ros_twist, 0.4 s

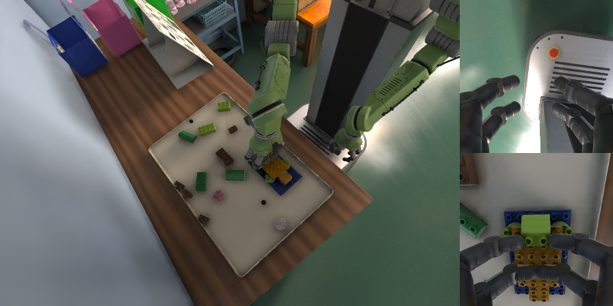R 439 81 810, 5 -1 -100, -100 1 -5, 25, tips 18 -20 131, 18 21 130, -18 6 127, -18 -6 127. L 124 192 559, 0 0 -100, 11 -99 0, 40, tips 18 28 146, 18 -28 146, -18 -28 146, -18 28 146. Base. Camera 640 332 1516, -15 -43 -89, -77 62 -17

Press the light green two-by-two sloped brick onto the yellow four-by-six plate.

right_twist: {linear: {x: 0.005, y: 0.001, z: 0.037}, angular: {x: 0.00, y: 0.00, z: 0.00}}
right_gripper: {position: 0.028}
right_thumb: {thumb_x: -0.001, thumb_y: -0.031, thumb_z: 0.013}
right_index: {index_x: 0.000, index_y: 0.035, index_z: 0.011}
right_middle: {middle_x: 0.000, middle_y: 0.014, middle_z: 0.006}
right_ring: {ring_x: 0.000, ring_y: -0.014, ring_z: 0.006}
left_twist: {linear: {x: 0.001, y: 0.000, z: 0.000}, angular: {x: 0.00, y: 0.00, z: 0.00}}
left_gripper: {position: 0.040}
left_thumb: {thumb_x: 0.000, thumb_y: 0.000, thumb_z: 0.000}
left_index: {index_x: 0.000, index_y: 0.000, index_z: 0.000}
left_middle: {middle_x: 0.000, middle_y: 0.000, middle_z: 0.000}
left_ring: {ring_x: 0.000, ring_y: 0.000, ring_z: 0.000}
cmd_vel: {linear: {x: 0.000, y: 0.000}, angular: {z: 0.000}}
